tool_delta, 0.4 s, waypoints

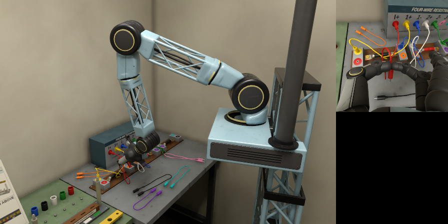R -209 701 1260, -46 68 58, 73 -9 68, 0, tips 0 -12 158, 30 103 172, 0 8 160, -30 112 167. Base. Camera 832, 0 32 95, 100 -1 0

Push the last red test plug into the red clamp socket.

R510437500503550502501t500518488i500497501m500472479r500489506 B500500500
